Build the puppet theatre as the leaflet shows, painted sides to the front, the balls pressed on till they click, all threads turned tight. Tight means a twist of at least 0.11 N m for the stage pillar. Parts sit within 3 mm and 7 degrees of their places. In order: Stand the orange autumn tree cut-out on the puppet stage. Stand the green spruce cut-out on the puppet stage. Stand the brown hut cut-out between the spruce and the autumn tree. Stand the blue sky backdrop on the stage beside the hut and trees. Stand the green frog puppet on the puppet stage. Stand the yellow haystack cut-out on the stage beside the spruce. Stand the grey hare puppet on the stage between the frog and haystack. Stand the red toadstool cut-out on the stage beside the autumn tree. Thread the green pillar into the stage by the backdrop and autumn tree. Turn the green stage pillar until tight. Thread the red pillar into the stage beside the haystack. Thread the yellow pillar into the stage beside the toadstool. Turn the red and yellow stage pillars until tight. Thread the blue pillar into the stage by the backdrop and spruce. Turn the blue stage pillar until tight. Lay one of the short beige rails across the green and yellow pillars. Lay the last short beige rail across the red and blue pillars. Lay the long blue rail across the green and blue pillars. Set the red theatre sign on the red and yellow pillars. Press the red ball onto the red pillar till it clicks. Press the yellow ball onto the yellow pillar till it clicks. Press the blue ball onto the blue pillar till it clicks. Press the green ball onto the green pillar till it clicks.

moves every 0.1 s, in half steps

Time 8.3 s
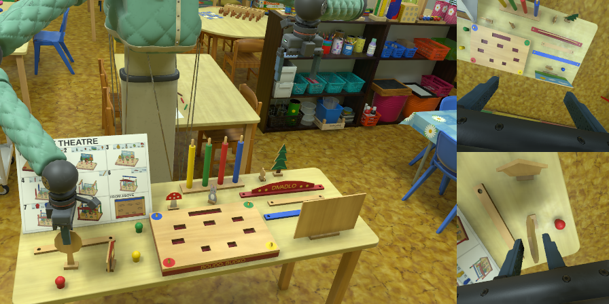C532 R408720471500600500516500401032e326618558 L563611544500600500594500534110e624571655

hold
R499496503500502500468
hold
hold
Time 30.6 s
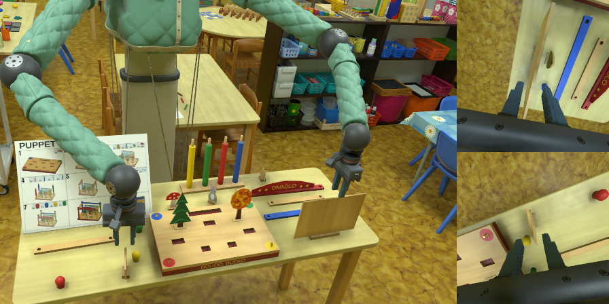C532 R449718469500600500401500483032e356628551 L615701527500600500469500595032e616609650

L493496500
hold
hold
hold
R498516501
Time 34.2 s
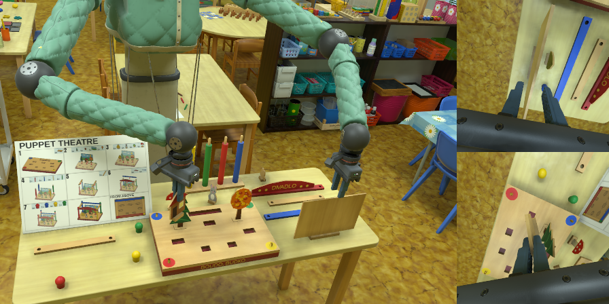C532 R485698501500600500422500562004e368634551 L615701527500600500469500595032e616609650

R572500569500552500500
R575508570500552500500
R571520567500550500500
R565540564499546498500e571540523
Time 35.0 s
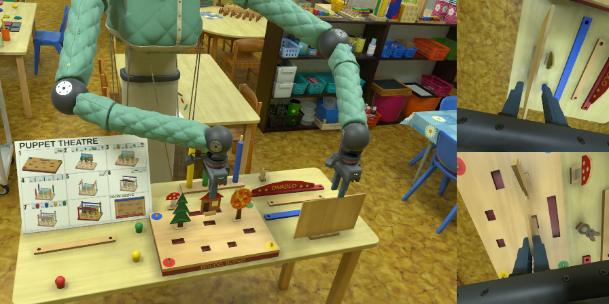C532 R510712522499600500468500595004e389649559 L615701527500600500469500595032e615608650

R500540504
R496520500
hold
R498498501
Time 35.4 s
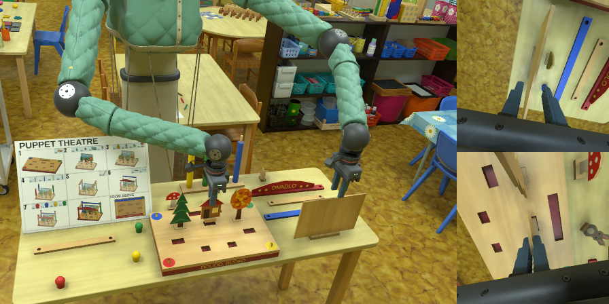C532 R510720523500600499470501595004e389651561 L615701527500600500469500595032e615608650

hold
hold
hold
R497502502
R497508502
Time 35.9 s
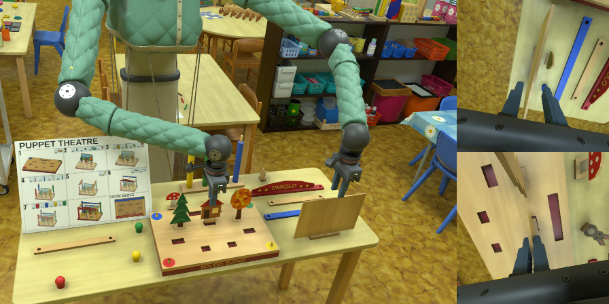C532 R510721523500600499470501595004e389651561 L615701527500600500469500595032e615608650

R498512504
R498510501
R498510501
R498510501
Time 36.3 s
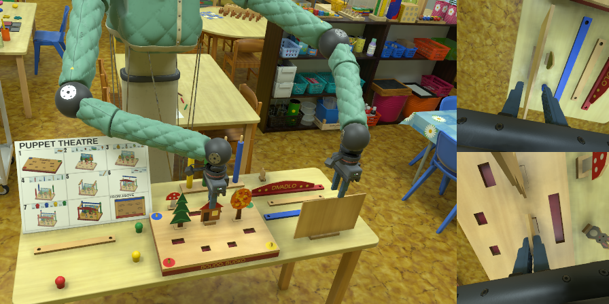C532 R510724523500600499470501595004e390652562 L615701527500600500469500595032e615608650

R498512504
R497512502
R497508502
R498502501
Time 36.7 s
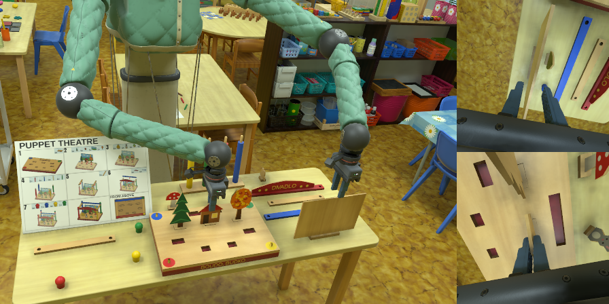C532 R510726523500600499470501595004e390653562 L615701527500600500469500595032e615608650

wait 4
R497498499
hold
hold
R498498501500500500500
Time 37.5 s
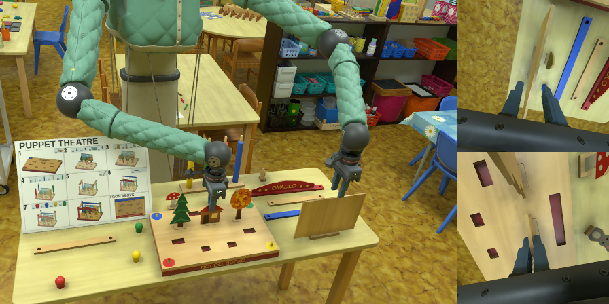C532 R510726523500600500470500595004e390653562 L615701527500600500469500595032e615609650

hold
R498498501500500500521
hold
hold
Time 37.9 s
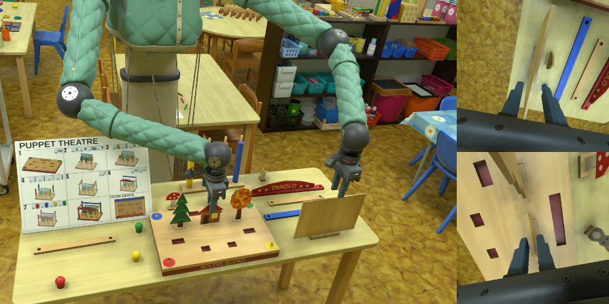C532 R510726523500600500470500595025e391653562 L615701527500600500469500595032e615609650

R497498502
R497494502 L497498502
R497478502 L497516502
R498456501 L497536502501500497500
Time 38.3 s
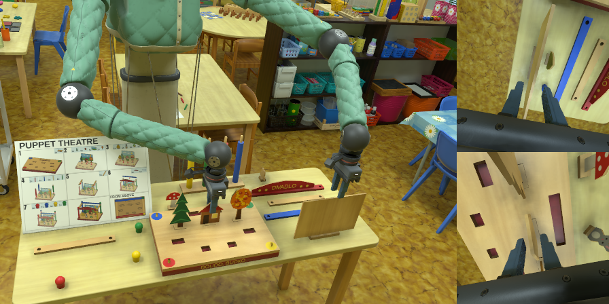C532 R510725523500600500470500595025e390653562 L615702527500600500469500595032e615609650

R498428501 L498550504
R494406506 L497550502
R479398519500494500500 L497536502e474524467
R461400532500488500506 L498524501500498500468
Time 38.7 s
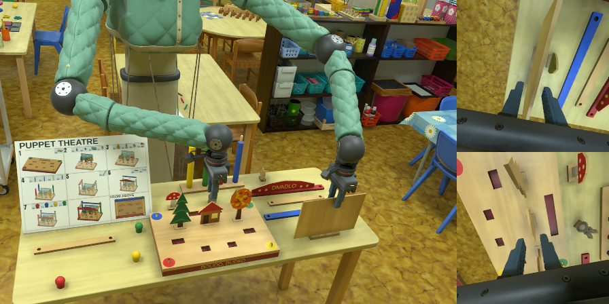C532 R509709524500600500469500595025e386648559 L615713527500600500469500595032e612614648

R442410547500482500500 L499506503
R432426558501478502500
R422438566501476502500
R420446569502474499500
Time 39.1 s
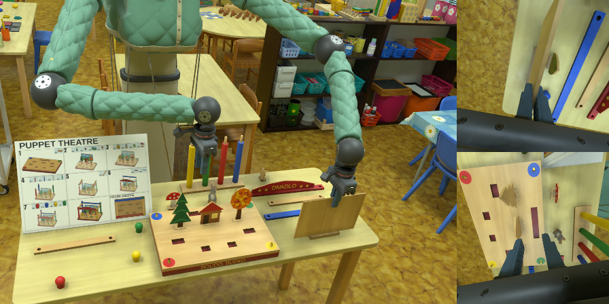C532 R497693535500600499455501589031e372644556 L615714527500600500468500595004e612614647

R417452571502472499500 L498496501
R415458572503472501500e427478501
R417460571501474502500
R415462572501472502500
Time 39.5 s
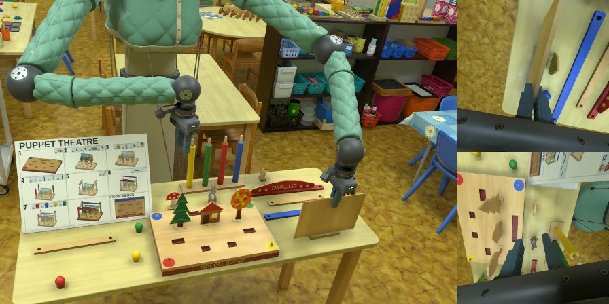C532 R482685548500600499441501581031e354639557 L615714527500600500468500595004e612614647

R417464571501472502500
R416464570503474501500
R427468561503478501500
R440472551501480502500
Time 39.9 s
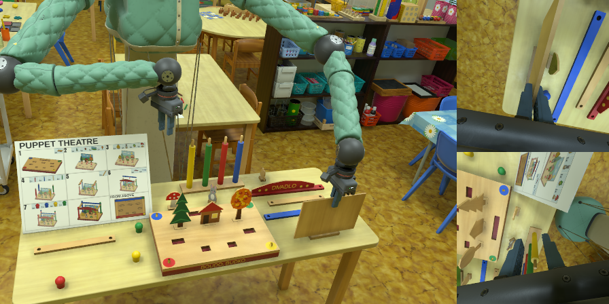C532 R464676563500600500426501567031e339635560 L615714527500600500468500595004e612614647

R457480537500484500500
R471486526500490500500
R485492513
R492496507
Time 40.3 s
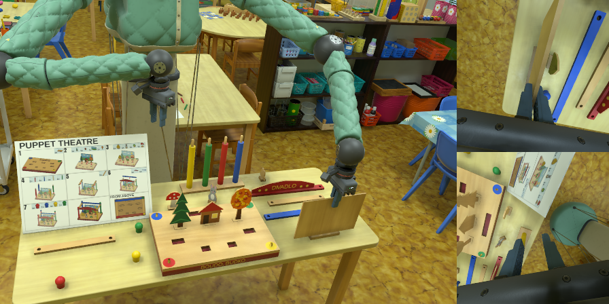C532 R458673569500600499421501561031e333633562 L615714527500600500468500595004e612614647

hold
hold
L497476502
L494452501500504500500
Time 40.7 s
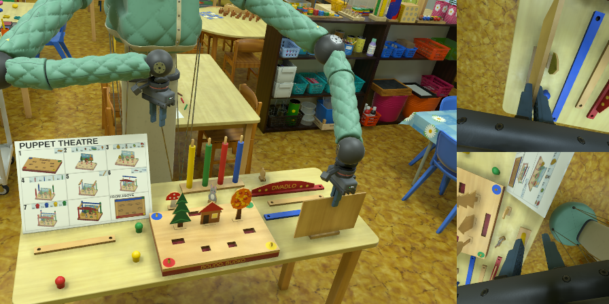C532 R458674569500600499421500561031e333633562 L615712527500600500469500595004e612614647

L485422502500512500500
L469406506500524500500e512464497
L450400506500538500500
L434406506500552500500
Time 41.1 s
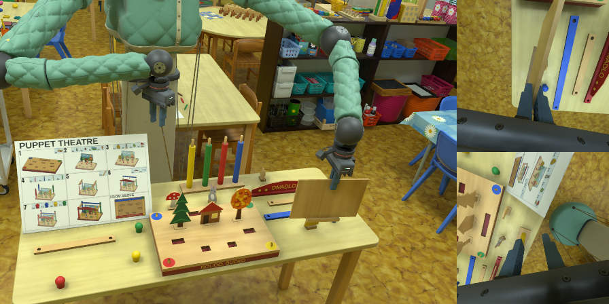C532 R458673569500600499421500561031e333633562 L608694528501600500489500599004e617606651

L422420506500560500500
L418428506500566500500e498476485
L418438506500566500500e495478480
L414442508500570500500e494480478
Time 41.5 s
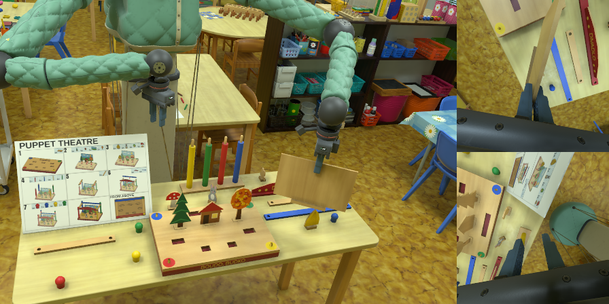C532 R458673569500600499421500561031e333633562 L591681529501600499535501594004e619600651

L414448508500568500500e491486473
L413452509500570500500e488490472
L410452508500572500500e486490469
L411458510502572499500e484488465
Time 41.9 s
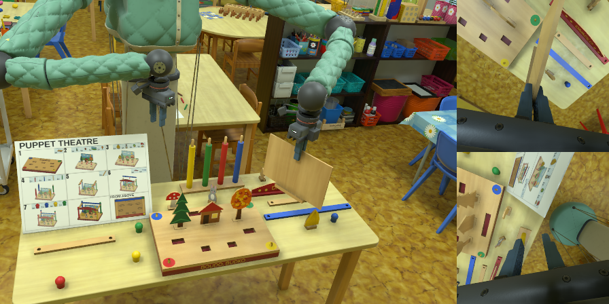C532 R458673569500600499421500561031e333633562 L574672531501600499576500565004e619596649

L412460507502570499500e482488462
L411460505500570500500e480488458
L410464508501572502500
L413466509500572500500
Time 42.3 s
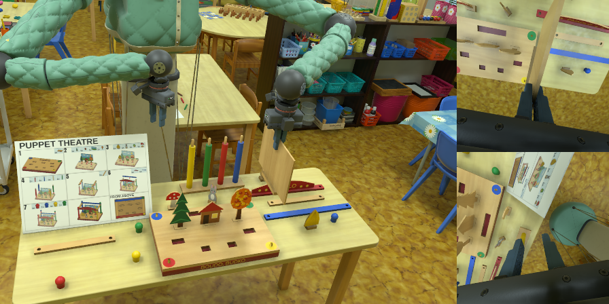C532 R458674569500600499421500561031e333633562 L558666532500600499597500525004e617592644

L411470510500572500500
L408476509500572500500e473494453
L408482509500574500500e468496449
L410488508500574500500e469496451
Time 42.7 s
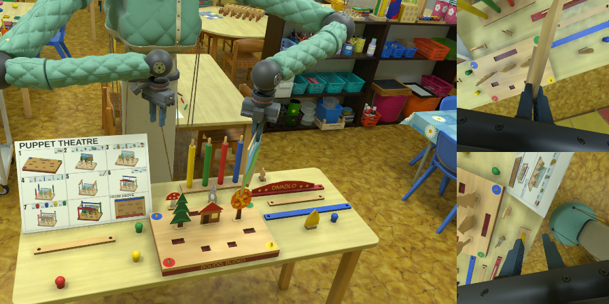C532 R458673569500600499421500561031e333633562 L540661534500600499596500472004e613590637

Re504496495 L413500509502572499500
L410510508500572500500
L414524508500570500500
L418544510500568500500
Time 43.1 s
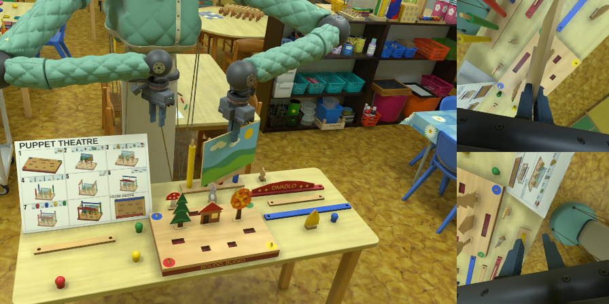C532 R458674569500600499421500561031e333632561 L522664535500600499570500428004e606591628

L427564510500560500500
L438582508500550500500e456542461
L453598506500538500500e459550468
L468602505498528501500e463552475
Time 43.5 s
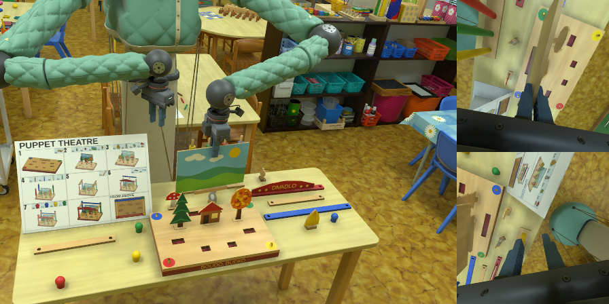C532 R457674569500600499421500561031e333632561 L507683536500600500536500407004e598599621

L482598506500516500500
L490584503500508500500
L497564502
L500546504498502501500
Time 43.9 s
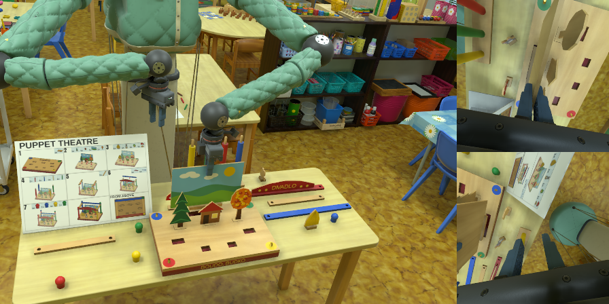C532 R457674569500600499421500561031e333632561 L505700536500600500531500405004e594608620

L500522504
L502508503
hold
hold
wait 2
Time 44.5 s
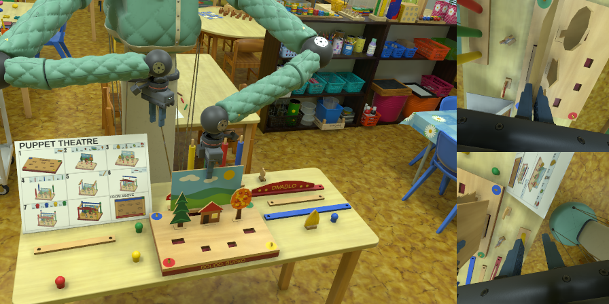C532 R457674569500600499421500561031e333632561 L505703537500600499530500405004e594610620

hold
L504496502
hold
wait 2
L502504503
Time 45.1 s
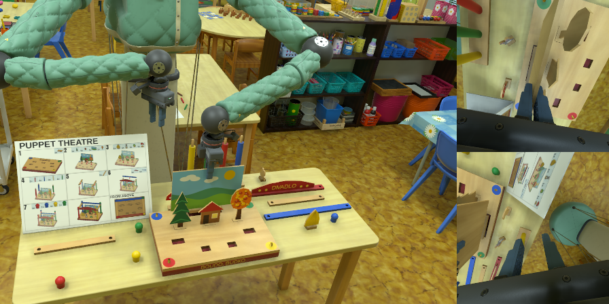C532 R457674569500600499421500561031e333632561 L506703537500600499530500405004e594610620

L503510505
L501512506
L500508504
L499508503
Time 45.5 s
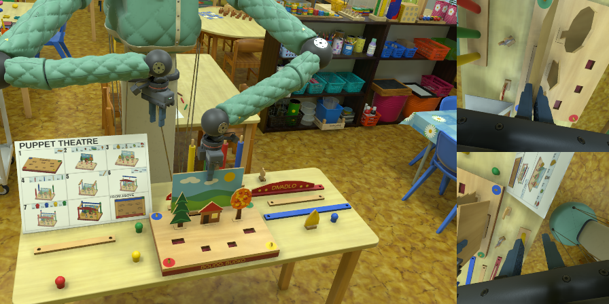C532 R457674569500600499421500561031e333632561 L506705537500600499530500405004e594612621

L501510502
L499514503
L500514504
L500508504
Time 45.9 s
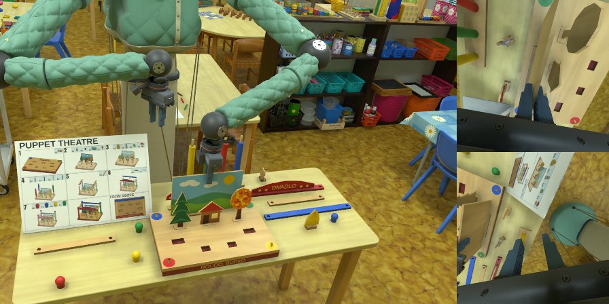C532 R457674569500600499421500561031e333632561 L506709537500600500530500405004e593613621

hold
hold
L501498502500500500521
hold
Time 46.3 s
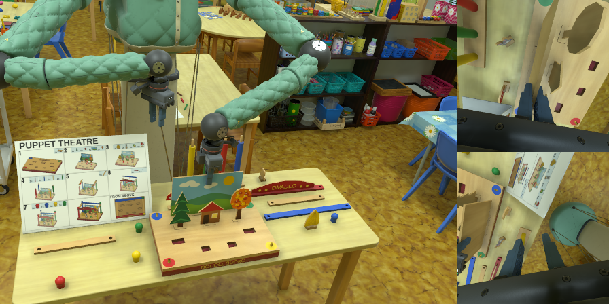C532 R457674569500600499421500561031e333632561 L506709537500600500530500405004e593614621

hold
hold
L502488503e495494491
L502468503
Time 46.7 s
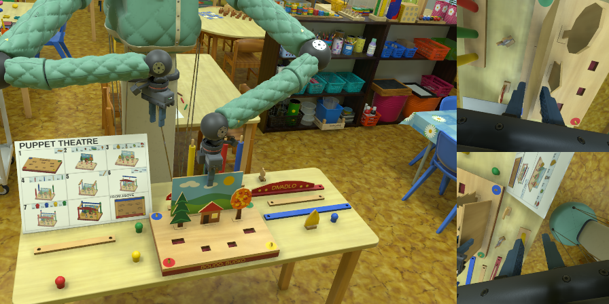C532 R457674569500600500421500561031e333633561 L506708537500600500530500405025e593613621

L501446502
L499430503
L506428510500494500500
L519440526500486500500
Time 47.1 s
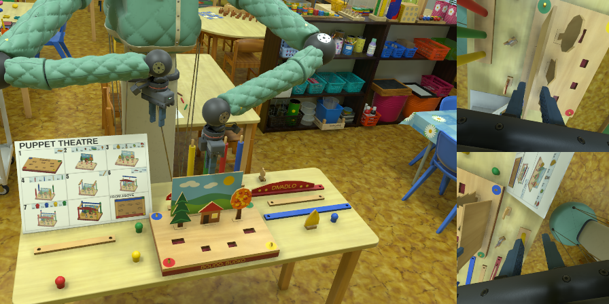C532 R457674569500600499421500561031e333633561 L507695538500600499533499405025e596607621

L538462545500474500506e536482535
L554478566500460500500
L565494580500452500500
L571504586501448502500
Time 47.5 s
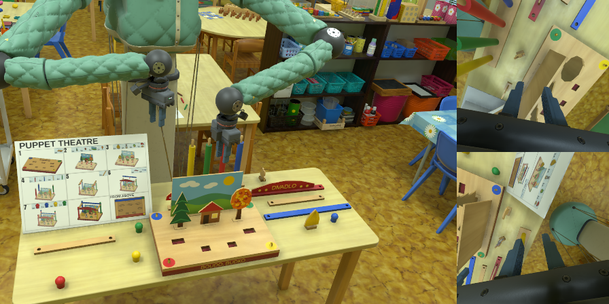C532 R457674569500600500421500561031e333632561 L518691551500600499558499419031e606604633

L571510586501448502500
L568516585502448499500e545508582
L567518584502448499500e544502583
L567520584502448499500
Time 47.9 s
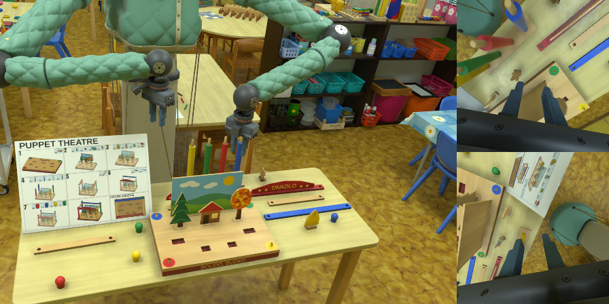C532 R458674569500600499421500561031e333632561 L533695568500600500584500446031e617605652

L566522582500448500500
L566524582500448500500
L567530584500448500500
L563534581500452500500e523502584
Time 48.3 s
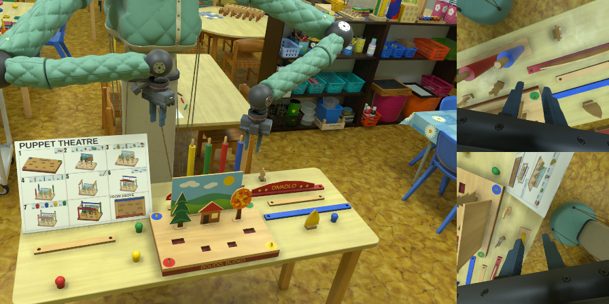C532 R458673569500600499421500561031e333632561 L547701585500600499598500480031e625606673

L562540580500452500500e520496579
L560548576500452500500
L554558570500456500500
L551570565500460500500
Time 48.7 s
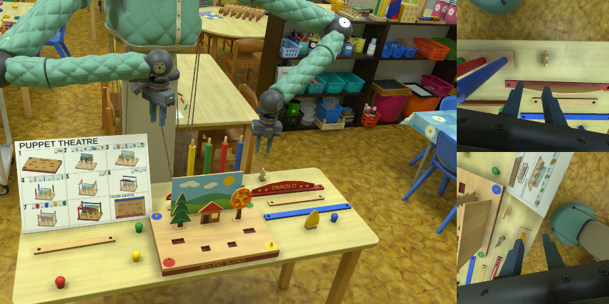C532 R458673569500600499421500561031e333632561 L559712600500600499599500513031e629606690

L542576552502468499500
L528578537502478499500
L512568521500488500500
L503552510500494500500
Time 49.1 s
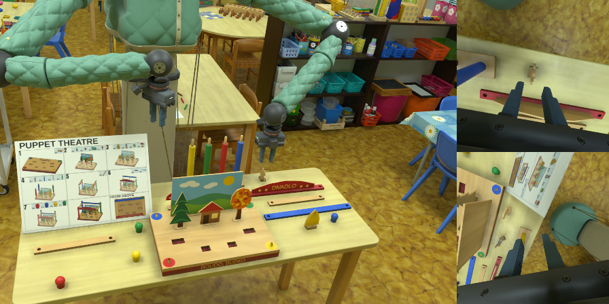C532 R458673569500600499421500561031e333632561 L565727606500600500596500526031e629611697

L499530503
L498514501e496508486
Le499500487
hold
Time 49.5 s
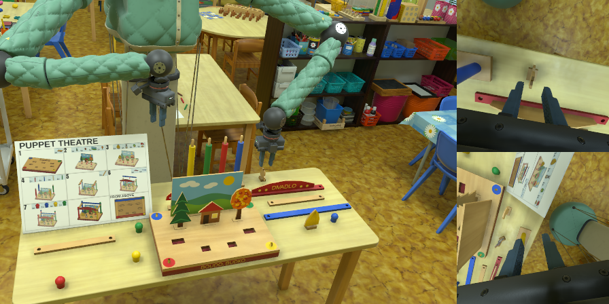C532 R458674569500600499421500561031e333632561 L565731606500600500596500527031e628612696

hold
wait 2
L497498502
L494498501
hold
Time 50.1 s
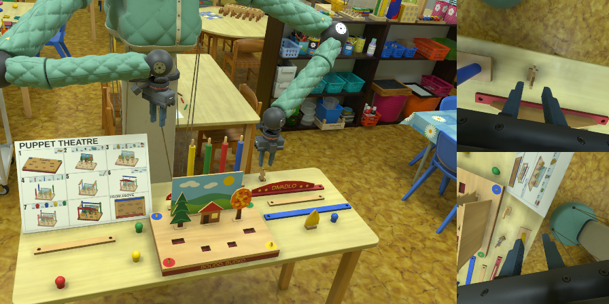C532 R458674569500600499421500561031e333632561 L565731606500600500596500527031e628612695

L496496500
hold
hold
L498518501
L498538501
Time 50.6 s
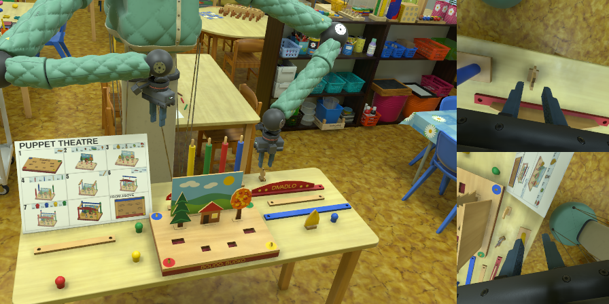C532 R458673569500600499421500561031e333632561 L565734606500600500596500527031e628613695

L497550502
L497550499497500499500
L497540502
L498522501
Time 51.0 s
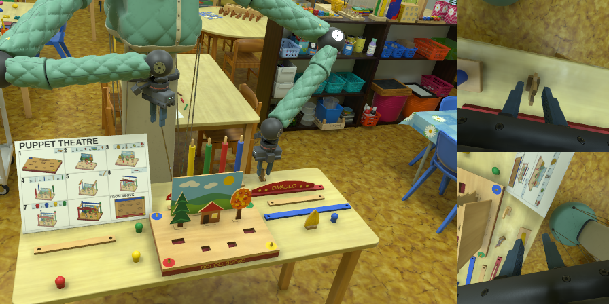C532 R458674569500600499421500561031e333632561 L565744606500600500596500527031e626619693

L497506499
hold
hold
L498498501500500500468
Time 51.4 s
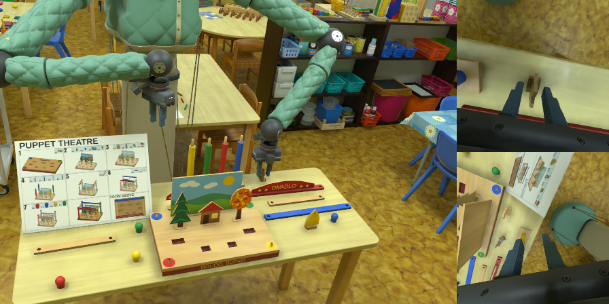C532 R458673569500600499421500561031e333632561 L565744606500600499596500527031e625619693

hold
hold
hold
hold
hold
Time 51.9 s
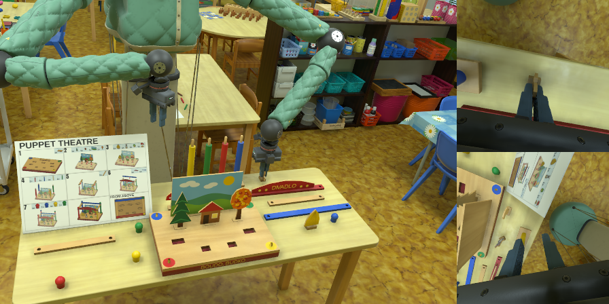C532 R458674569500600499421500561031e333632561 L565745606500600499596500527004e625619693

L498476501
L498454497500502500500e506480494
L502434476500510500500e508472482
L504428451500518500500
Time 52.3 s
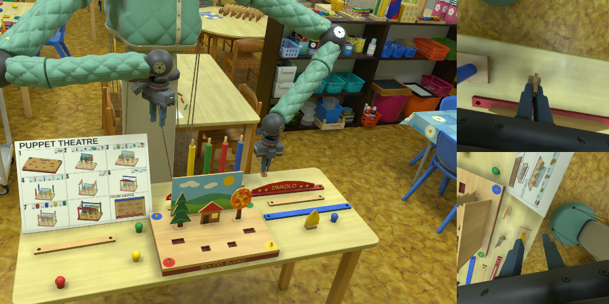C532 R458673569500600499421500561031e333632561 L565737604500600499597500524004e627615692

L509434423502526499500
L510444402502534499500
L510458393500540500500e485494414
L507464388500542500500e480496410
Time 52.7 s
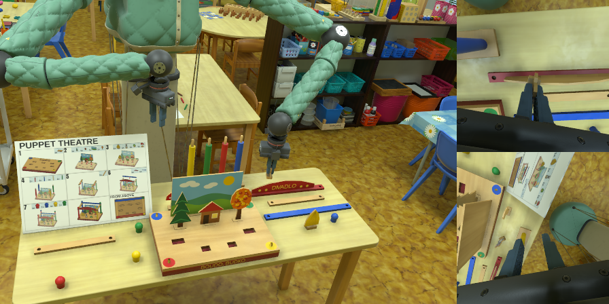C532 R458674569500600499421500561031e333633561 L567726586500600500600500502004e626612681

L502470388499542498500e474498404
L497474386499542498500
L490478390499542498500
L483480387498544501500
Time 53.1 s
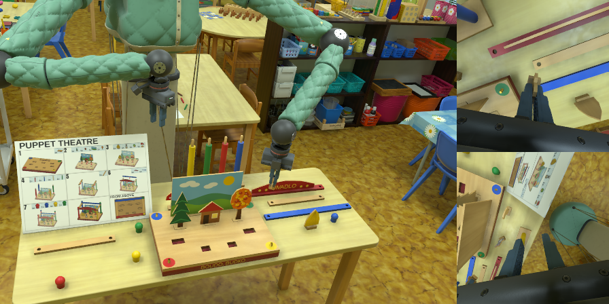C532 R458674569500600499421500561031e333632561 L566721559500600500595500468004e621612664

L474482388498546501500
L467486392499544498500e446506395
L456486392499546498500e438506388
L452488396499544498500e433508393
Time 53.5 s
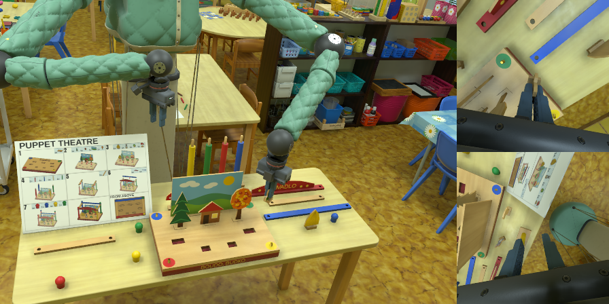C532 R458674569500600499421500561031e333632561 L560719539500600500582500443004e611612644

L442492404499544498500e427514399
L436494405499544498500e421514400
L431500408498542501500e413518402
L427506410498542501500e406522406
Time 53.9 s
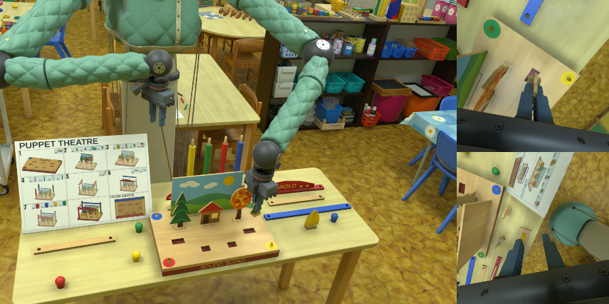C532 R458674569500600499421500561031e333633561 L546719517499600500557500418004e597614625

L426512416497540499500e401522409
L426522420499540498500
L440536436500532500500
L451546452500524500500
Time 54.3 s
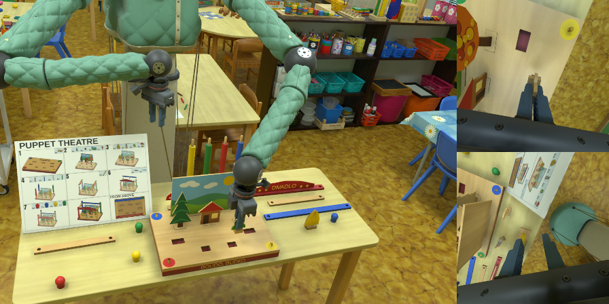C532 R457674569500600500421500561031e333632561 L532725501500600501534501406004e578618610

L474546476497514499500
L491538492
L501522502
L500510504
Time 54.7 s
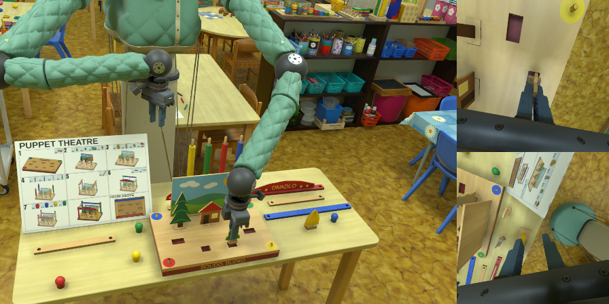C532 R457674569500600499421500561031e333633561 L529733498500600500530500405004e571623607

hold
hold
hold
hold
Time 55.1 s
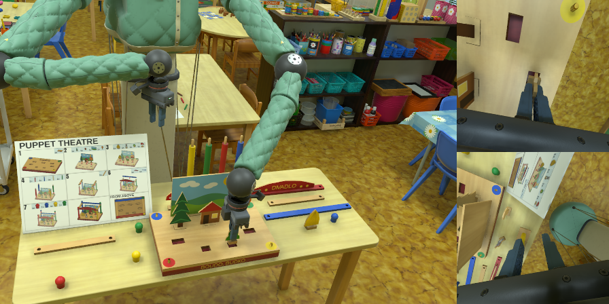C532 R457674569500600500421500561031e333632561 L529733498500600500530500405004e570623607

L502496503
L506496506
hold
L505496504
